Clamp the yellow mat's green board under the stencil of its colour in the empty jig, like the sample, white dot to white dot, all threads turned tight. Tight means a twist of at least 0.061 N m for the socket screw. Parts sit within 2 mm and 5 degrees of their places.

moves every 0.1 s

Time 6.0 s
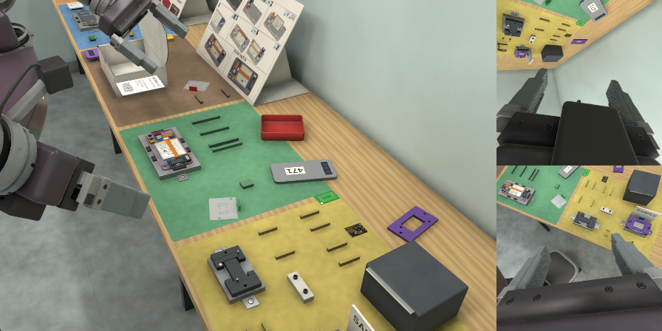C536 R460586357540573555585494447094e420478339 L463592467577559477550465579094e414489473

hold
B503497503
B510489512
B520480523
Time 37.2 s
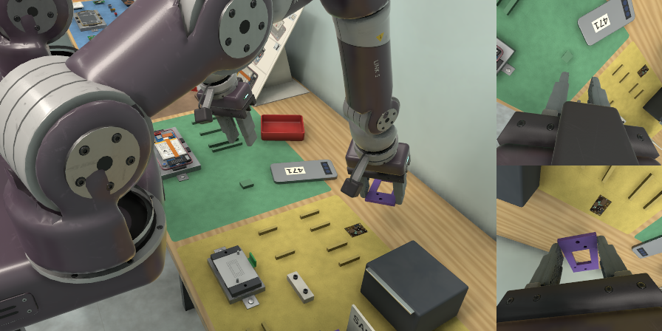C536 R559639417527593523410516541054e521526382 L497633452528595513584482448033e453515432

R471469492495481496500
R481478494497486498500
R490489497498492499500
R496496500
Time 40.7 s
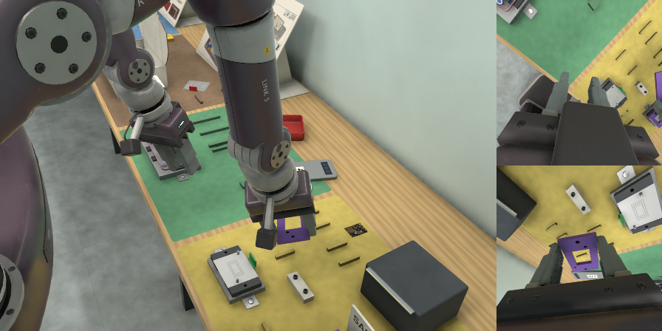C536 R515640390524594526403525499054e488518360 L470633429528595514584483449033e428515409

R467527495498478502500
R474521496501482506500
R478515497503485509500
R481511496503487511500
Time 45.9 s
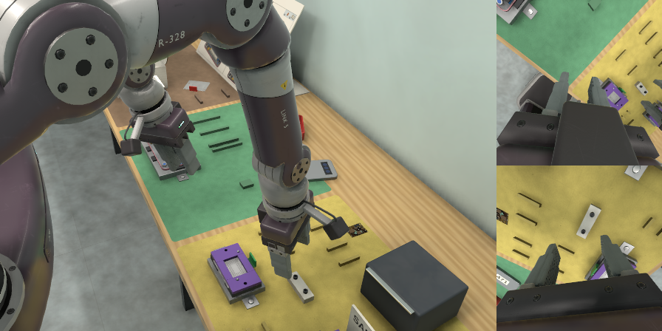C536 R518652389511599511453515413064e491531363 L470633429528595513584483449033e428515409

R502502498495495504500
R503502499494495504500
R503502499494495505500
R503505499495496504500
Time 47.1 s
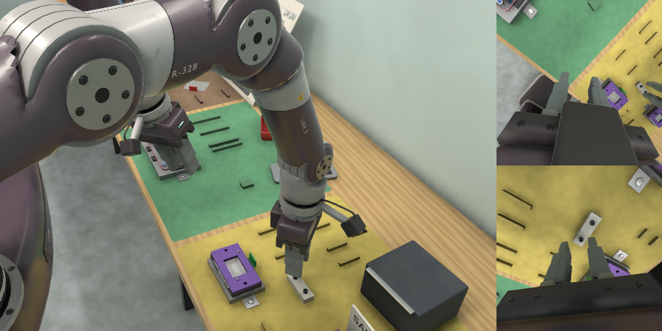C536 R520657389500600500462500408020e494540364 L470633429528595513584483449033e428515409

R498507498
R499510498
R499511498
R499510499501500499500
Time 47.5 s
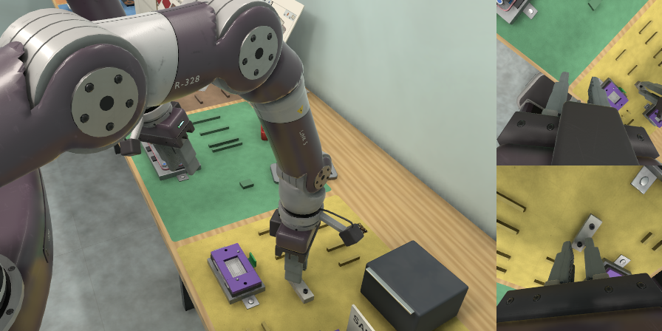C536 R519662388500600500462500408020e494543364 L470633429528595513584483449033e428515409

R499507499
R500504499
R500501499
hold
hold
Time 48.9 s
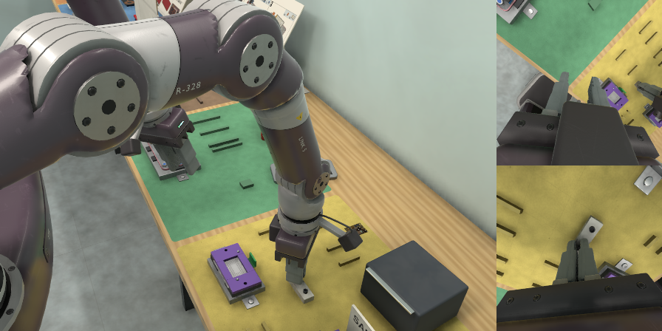C536 R520664388500600500462500408007e494545364 L470633429528595513584483449033e428515409

hold
R500499500
hold
hold
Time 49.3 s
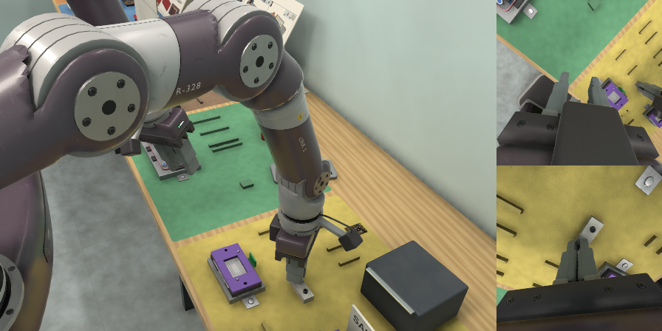C536 R520664388500600500462500408007e494545364 L470633429528595513584483449033e428515409

R499496499 L499494507500497500500
R499492499 L497488517500494500500
R498487500500498500500 L489480528500490500500
R493482501500494500500 L480472537500486500500
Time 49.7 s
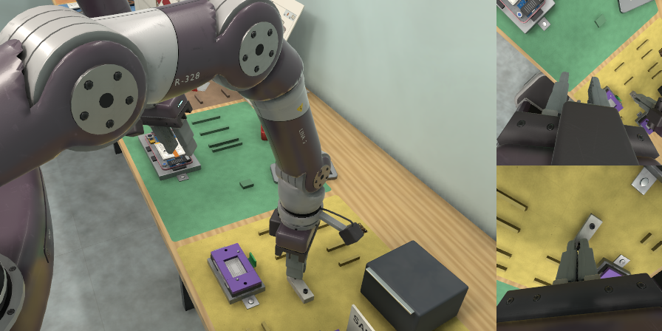C536 R519660388500600501464501407007e494542364 L467626439526595516589482459033e427510412

R482475506500482500500 L472469538500483500500
R470473511499470500500 L468471534500483500500
R462479515499461500500 L471479523501488500500
R458488517499456501500 L477488512501492501500
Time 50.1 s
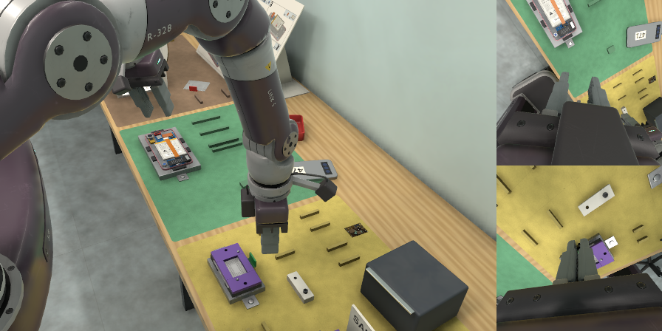C536 R506650394501600500513500401007e487531368 L456615451523595521596481478033e420499416

R457499517499454501500 L487494505
R459508516500456500500
R467511513500465500500
R477508508500476500500
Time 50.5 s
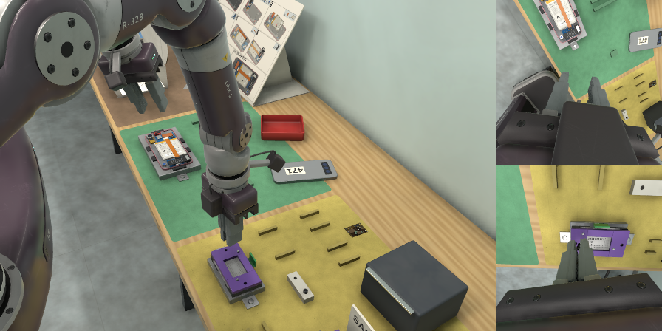C536 R490653400500600500565500424007e476532375 L454614452522595522596482481033e420496417

R488504504500488501500
R496501500 L499499498
R499499499501499500500
hold
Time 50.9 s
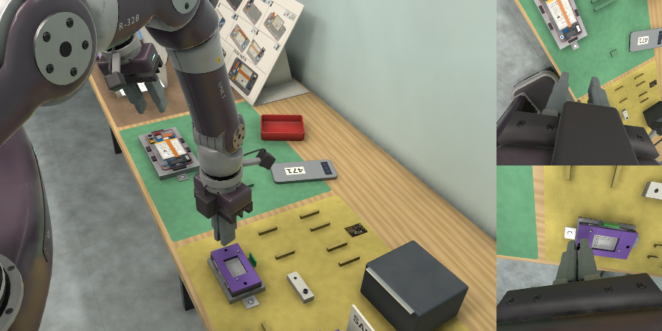C536 R489654401500600500571500429007e475532376 L454614452522595522596482481033e420496418

R500499499500500500500
hold
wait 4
L500499498
hold
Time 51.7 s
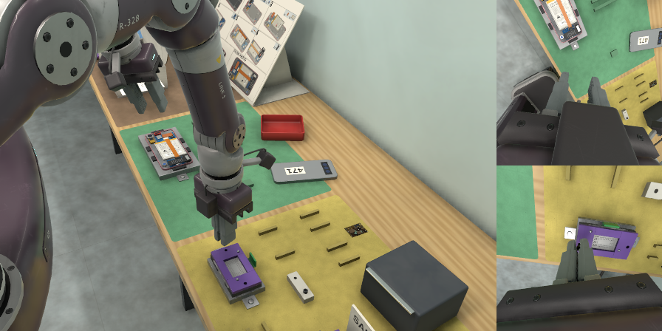C536 R489654401500600500570500429007e475532376 L454614452522595522596482481033e420496418

hold
hold
R500503497
R501506497
R501505498
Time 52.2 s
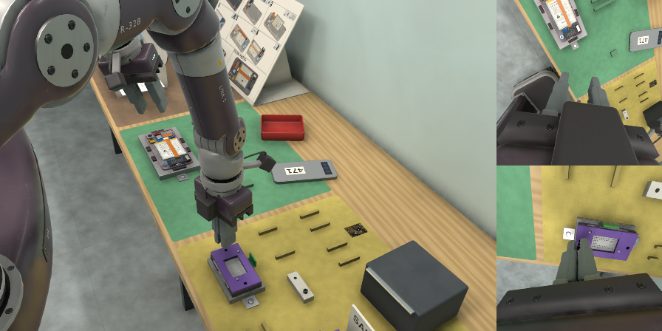C536 R489655401499600500570500429007e475534376 L454614452522595522596482481033e421496418

R500503498
hold
hold
hold
hold
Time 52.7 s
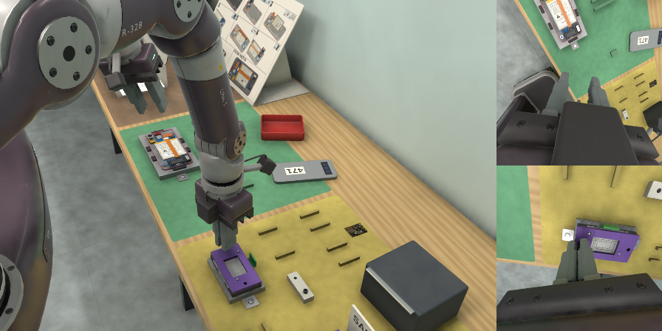C536 R489656401500600500570500429007e475535376 L454614452522595522596482481033e421496418

R500500500
R500501500
hold
R499501499
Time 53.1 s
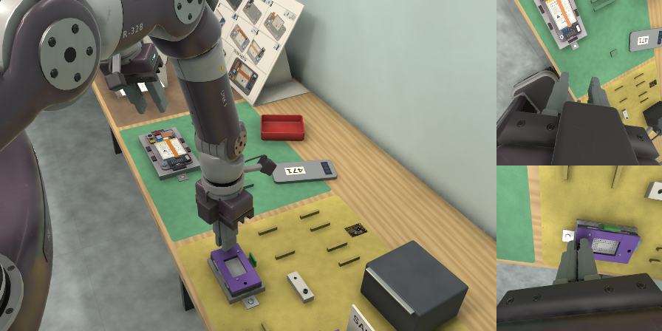C536 R489657401500600500570500429007e475535376 L454614452522595522596482481033e421496418

R499502499
hold
R500501499
R500502498
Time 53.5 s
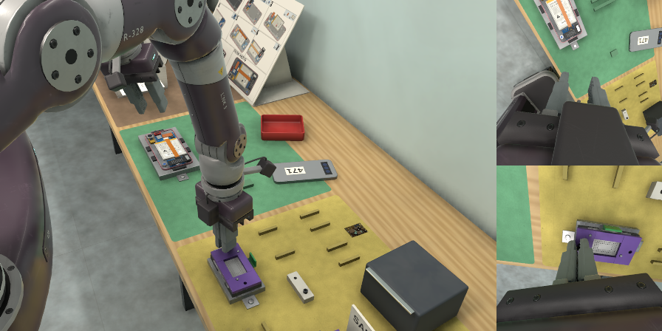C536 R489658401500600500570500429007e475536376 L454614452522595522596482481033e421496418

hold
R499501499
R499501499
R500501499
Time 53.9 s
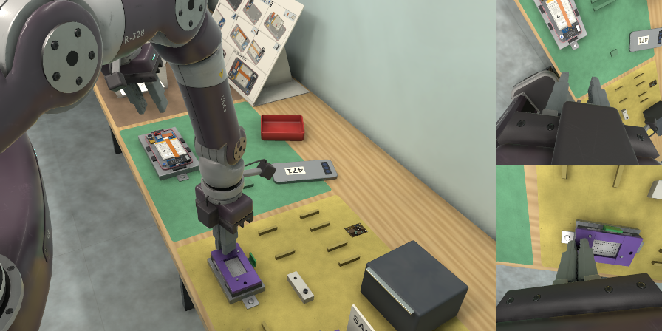C536 R489659401500600500570500429007e476537376 L454614452522595522596482481033e421496418

R500499499
hold
hold
hold
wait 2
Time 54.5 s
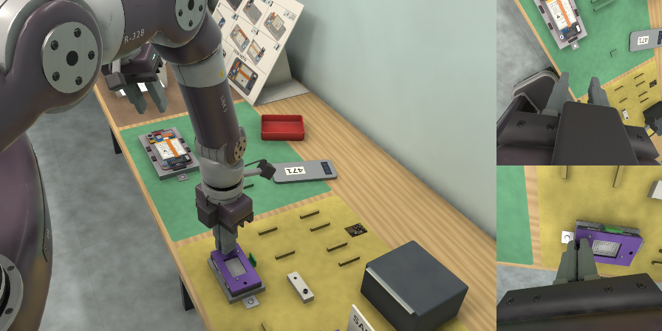C536 R489659401500600500570500429006e476537376 L454614452522595522596482481033e421496418

R500499499500525500500
R500499499501550500500
R500499500501556501500
R500499500501556501500
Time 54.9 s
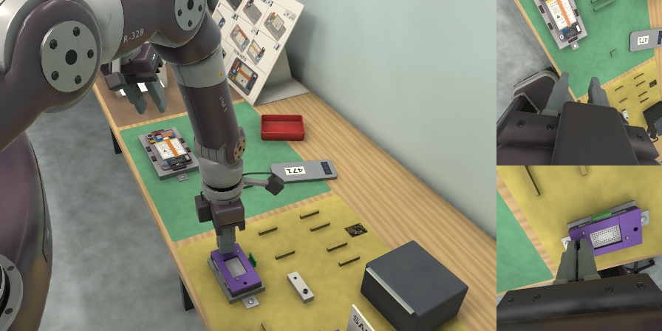C536 R489659401500600500519500402006e476537376 L454614452522595522596482481033e421496418

R500499500501558501500
R500499500501557501500
R500499500501557501500
R500499500501558501500
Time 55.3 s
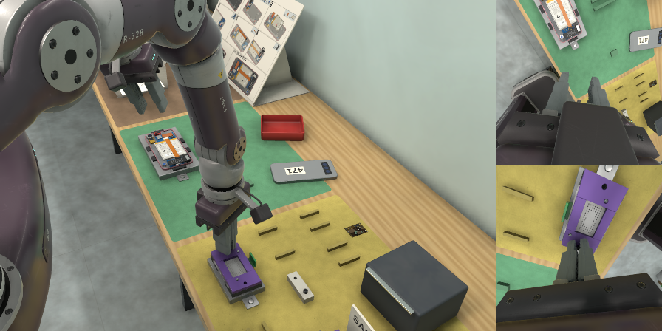C536 R489659400500600500436500423006e475537376 L454614452522595522596482481033e421496418

R500499500501558501500
R500499500501558501500
R500499501501558501500
R500499501501557501500
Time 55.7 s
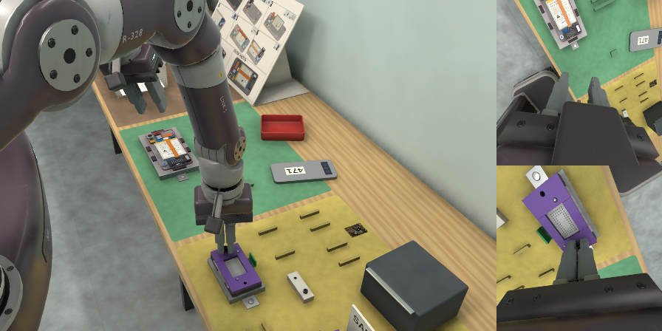C536 R489659400500600499400500503006e475537376 L454614452522595522596482481033e421496418

R500499501501557500500
R500499501501558500500
R501499501502558501500
R501499500502558501500
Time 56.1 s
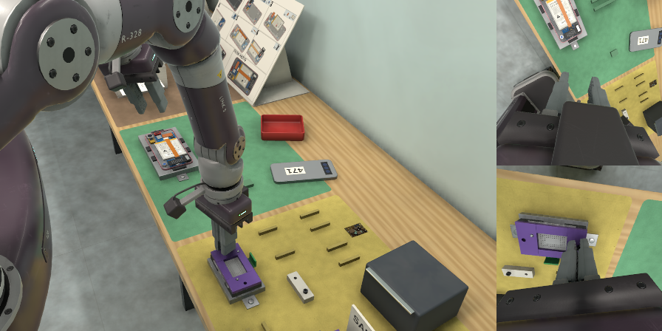C536 R489659400499600499440500580006e475537376 L454614452522595522596482481033e421496418

R501499500501557500500
R501499500501557500500
R501499500502558500500
R501499500502557500500
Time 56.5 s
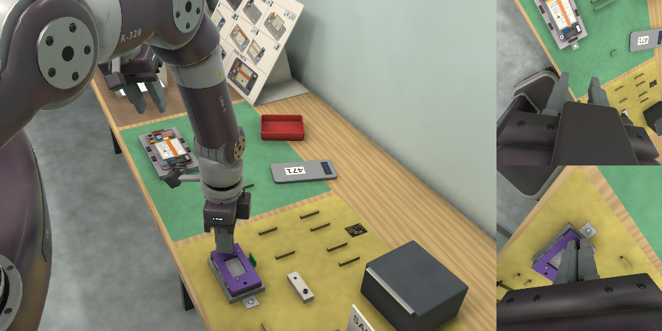C536 R489659401500600499523501597006e475537376 L454614452522595522596482481033e421496418

R501499500501558501500
R501499500501557501500
R501499500501558500500
R501498499501557500500
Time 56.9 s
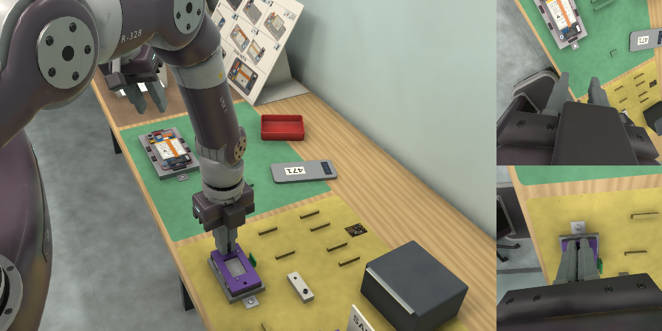C536 R489659401499600499590501544006e475538376 L454614452522595522596482481033e421496418

R501498499501558500500
R500498499501553500500
R500498499501533500500
hold
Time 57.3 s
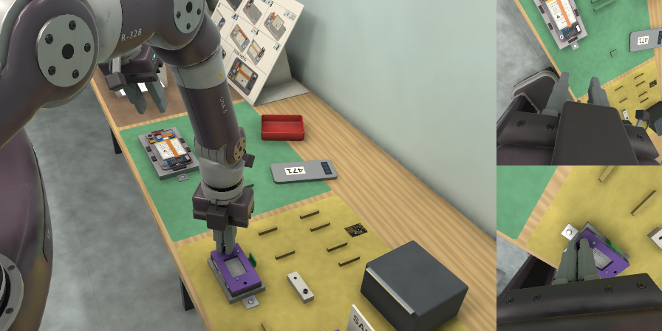C536 R489659401500600500596500472006e475538376 L454614452522595522596482481033e421496418

hold
hold
R500498499500475499510e502498503 Le499500500
R500498499499450499509
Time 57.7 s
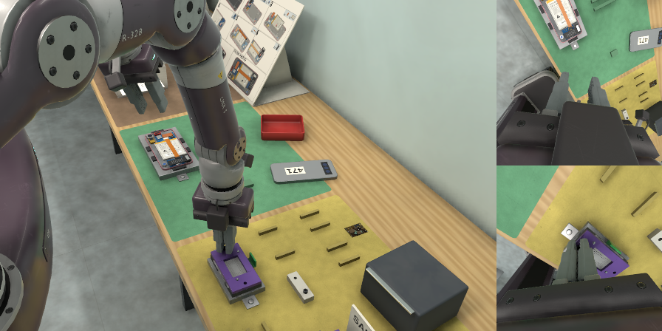C536 R489659401500600500599500487006e475537376 L454614452522595522596482480033e420496417

R500498499499443499500
R499500498500442499500
R500500499500443499500
R500499499499443499500
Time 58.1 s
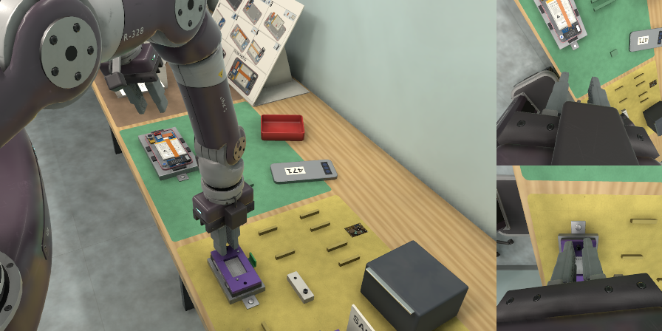C536 R489659401500600500573500569015e475537376 L454615452522595522596482481033e421496418

R499499498499442499500
R499499499499442499500
R499499499499442499500
R500499499499442500500
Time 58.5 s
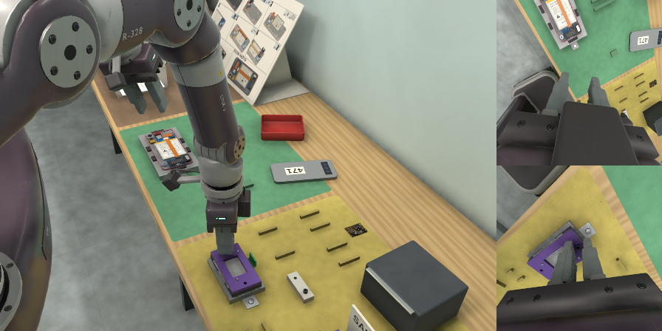C536 R489659401500600500492500600015e475537376 L454614452522595522596482481033e421496418

R500499499500442500500
R500500499500442499500
R500499498499442499500
R499499499499442499500
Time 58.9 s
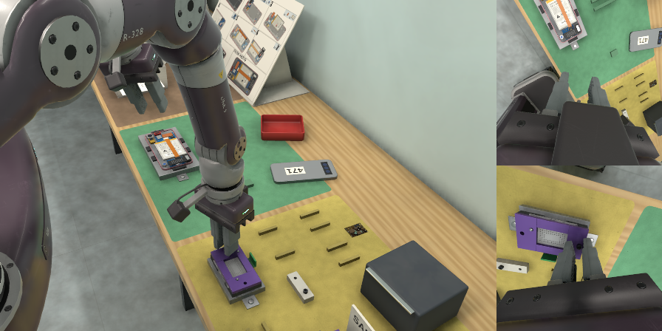C536 R489659401500600500417500556015e475537376 L454614452522595522596482481033e421496418

R499499499500442499500
R500499499500442499500
R500499499499442499500
R500499499499442499500
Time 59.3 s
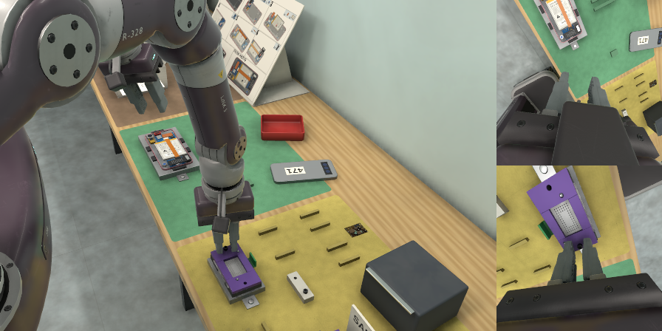C536 R489659401500600500405500470015e475537376 L454614452522595522596482481033e420496418

R499499499500441499500
R499499498500442499500
R500500498499442499500
R500500499499442499500
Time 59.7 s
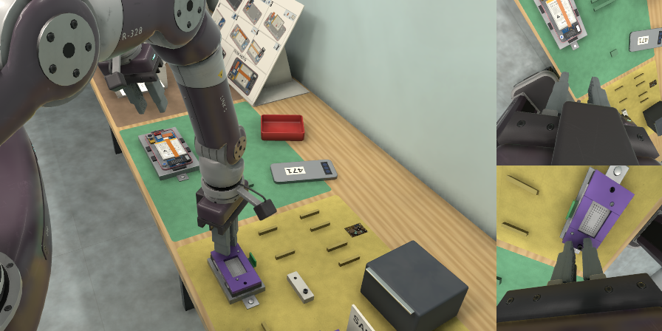C536 R489659401500600500464499407015e475537376 L454614452522595522596482481033e420496418

R499499499500442499500
R499499499500442499500
R500499499500442499500
R500499499500446499500
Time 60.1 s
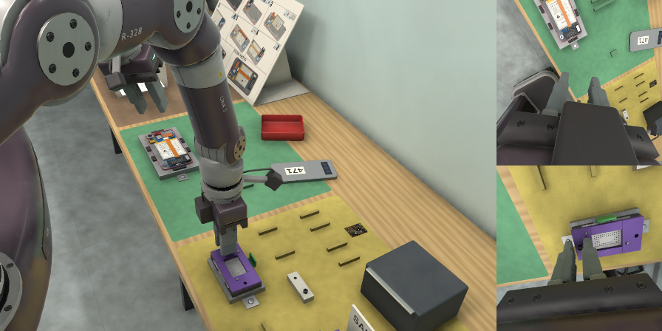C536 R489659401500600500551500414015e475537376 L454614452522595522596482481033e421496418

R500499499500467499500
R500499499500490500500
hold
hold
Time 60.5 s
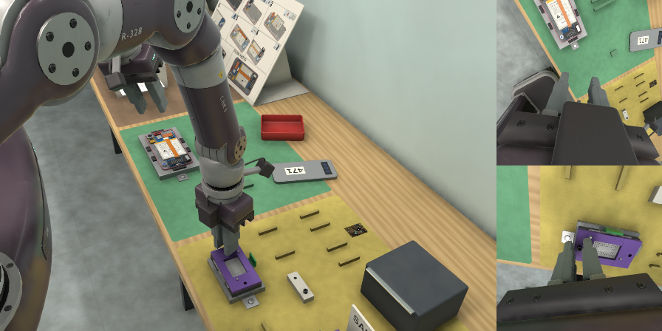C536 R489659401500600500574500432015e475537376 L454614452522595522596482481033e421496418

R499499498500500500485
R499499498500505500500
R499499498501526500500
R499499498501547501500
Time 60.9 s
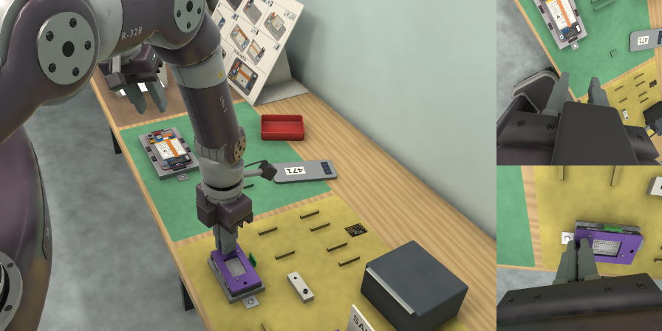C536 R489659401500600500560500420007e475537376 L454615452522595522596482481033e420496418

R499499498500556501500
R499499498500558501500
R499499499501558501500
R499499499501558501500
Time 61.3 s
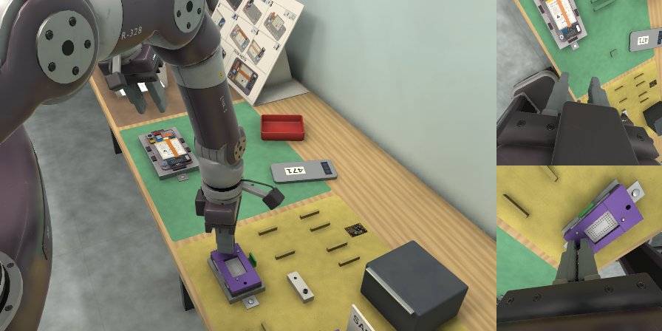C536 R489659400500600500477500403007e475537376 L454614452522595522596482481033e420496417

R499499499501558501500
R499499499501559501500
R499499500501558501500
R499499500501557501500
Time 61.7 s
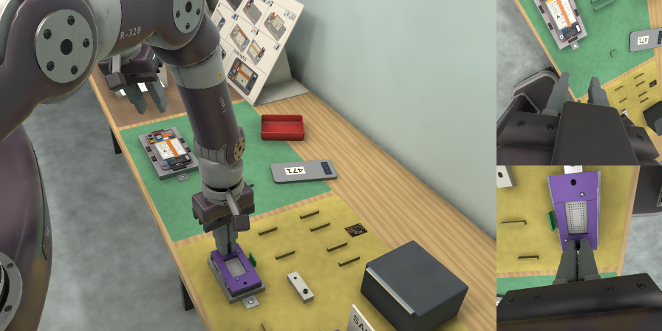C536 R489659400500600500410500457007e475537376 L454614452522595522596482481033e420496417

R500499500501557501500
R500499500501558501500
R500499500502558501500
R500499500502558501500
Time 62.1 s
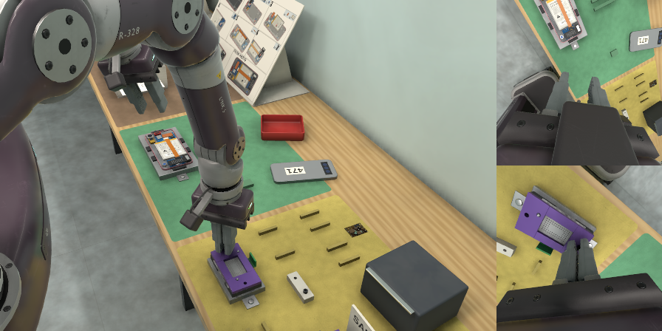C536 R489659400500600500410500543007e475538376 L454614452522595522596482481033e421496418

R500499500501558501500
R500499499501558501500
R500500499501558501500
R500500499501558501500
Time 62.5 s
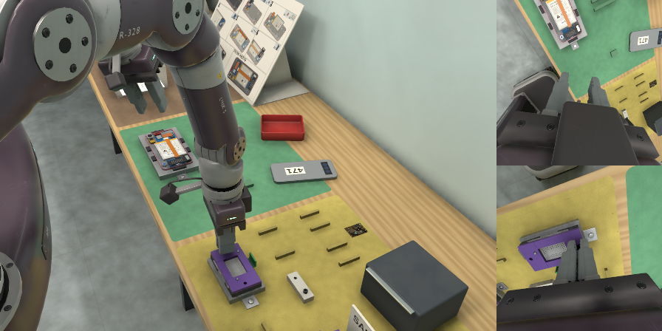C536 R489659400500600500478500598007e475538375 L454614452522595522596482481033e421496418

R500500499501558500500
R500500499501558500500
R500500499501558501500
R500500499501558501500
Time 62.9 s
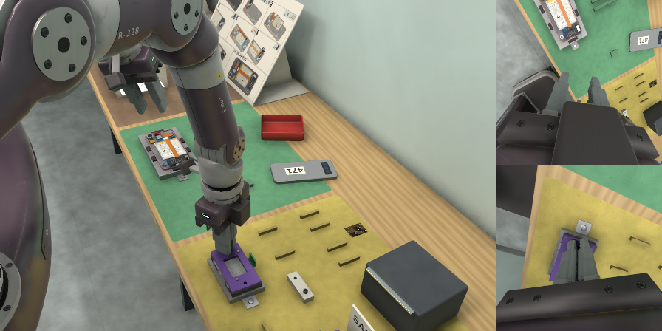C536 R489659400500600500563501578006e475538375 L454615452522595522596482481033e421496418

R500499499501557501500
R500499499501558500500
R500499499501558500500
R500499499501554500500
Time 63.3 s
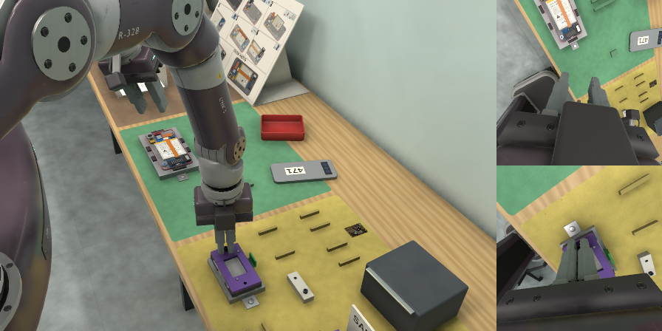C536 R489659400500600500600500501006e475538375 L454614452522595522596482481033e421496418

R500499499501534500500
R500499499500512500500
hold
hold
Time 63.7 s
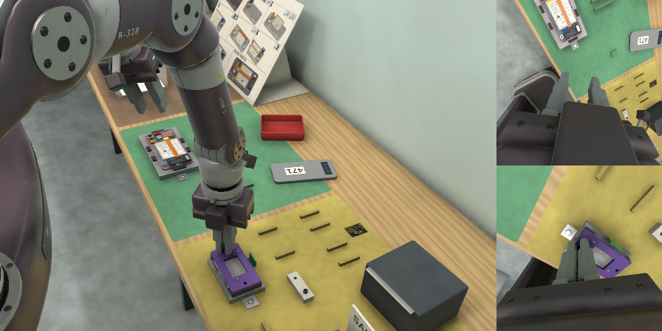C536 R489659400500600500596500470006e475538375 L454614452522595522596482481033e421496418

R500499499500475500510
R500499499500450499509
R500500498500442499500
R499500498500441499500
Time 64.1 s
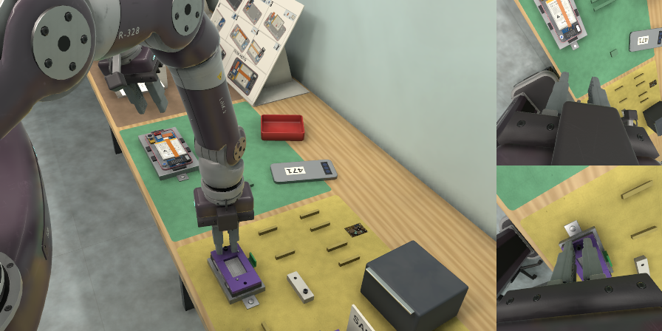C536 R489659400500600500595500530015e475538375 L454615452522595522596482481033e421496418

R499499499499442499500
R500499499499442499500
R500499499500442499500
R500499499500443499500
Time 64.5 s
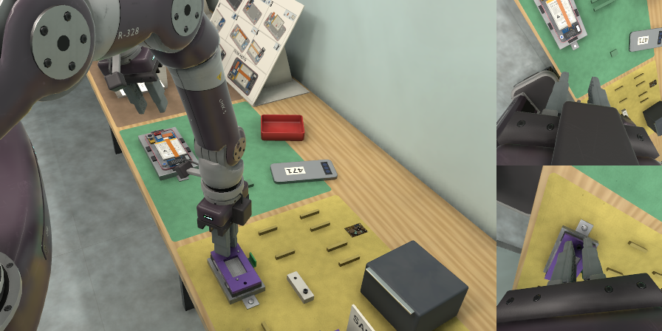C536 R489659400500600500535500594015e475538375 L454614452522595522596482481033e421496418

R500499499499443499500
R499499499499441499500
R499499499499441499500
R500499499499442499500
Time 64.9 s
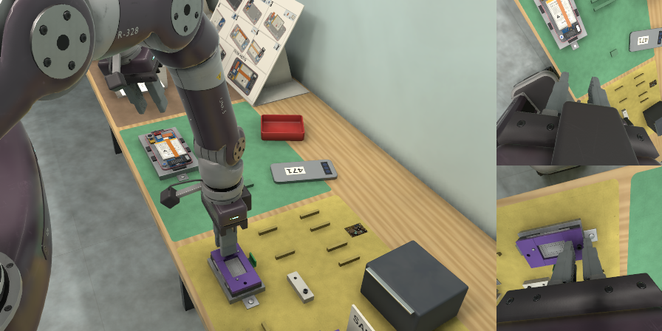C536 R489659400500600500449500586015e475538375 L454614452522595522596482481033e421496418

R500499499499443499500
R500499499499441499500
R499499499500441500500
R499499499500442500500
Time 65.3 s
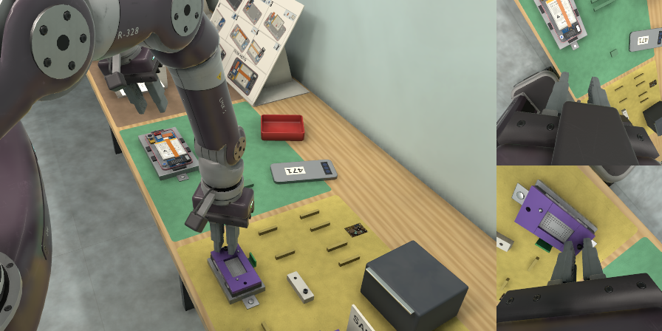C536 R489659401500600500401500514015e475538375 L454614452522595522596482481033e421496418

R500499498499442499500
R500499499499441498500
R499499499500442499500
R499499499500442499500
